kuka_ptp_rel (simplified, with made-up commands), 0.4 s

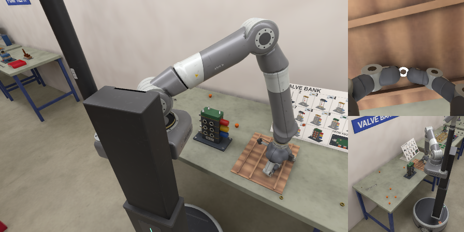R joints 56 61 -7 104 19 19 -59, 294 -438 3, 0 0 -100, 88 -47 0, 8, tips 0 -20 158, 30 123 158, 0 11 160, -30 122 159. Torso joints 937. Base. Camera -457 -360 860, 71 40 -59, 41 -90 -12

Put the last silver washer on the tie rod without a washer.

PTP_REL {A1 -0.48, A2 -2.62, A3 -0.52, A4 1.69, A5 -0.64, A6 1.13, A7 0.08}
GRIP(0.0)
SET_thumb({thumb_x 0.0, thumb_y 2.7, thumb_z -0.5})
SET_index({index_x 0.0, index_y -7.4, index_z 5.5})
SET_middle({middle_x 0.0, middle_y -2.3, middle_z -1.6})
SET_ring({ring_x 0.0, ring_y -9.1, ring_z 7.0})
